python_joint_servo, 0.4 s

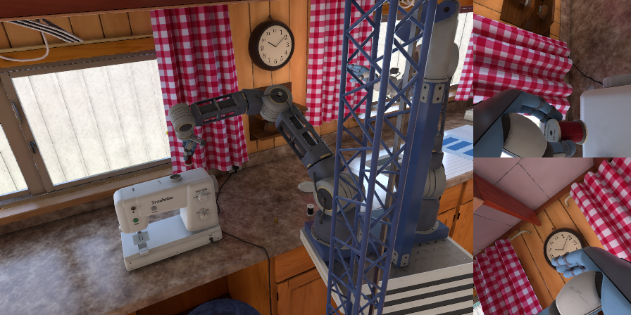R joints 15 3 -8 122 115 88 -55, 618 -93 584, 9 99 9, 91 -11 41, 81, tips 13 -10 103, 18 89 104, 3 90 105, -11 90 102. L joints 20 48 -82 87 -92 -95 47, 514 587 370, 13 31 -94, -92 40 0, 26, tips 13 -20 105, 20 -58 105, 5 -58 105, -8 -35 48. Torso joints 709. Camera -547 540 833, 90 -12 -42, -16 -98 -8
right.servo_j([0.268, 0.046, -0.140, 2.135, 2.005, 1.528, -0.958])
right.gripper.move(0.081)
right.move_thumb(0.013, -0.010, 0.103)
right.move_index(0.018, 0.089, 0.104)
right.move_middle(0.003, 0.090, 0.105)
right.move_ring(-0.011, 0.090, 0.102)
left.servo_j([0.352, 0.831, -1.436, 1.523, -1.613, -1.657, 0.825])
left.gripper.move(0.026)
left.move_thumb(0.013, -0.020, 0.105)
left.move_index(0.020, -0.058, 0.105)
left.move_middle(0.005, -0.058, 0.105)
left.move_ring(-0.008, -0.035, 0.048)
torso.move(0.709)

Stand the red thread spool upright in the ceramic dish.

left.servo_j([0.070, 0.776, -1.508, 1.744, -1.673, -1.653, 0.678])
left.gripper.move(0.011)
left.move_thumb(0.014, -0.031, 0.102)
left.move_index(0.019, -0.052, 0.104)
left.move_middle(0.005, -0.052, 0.103)
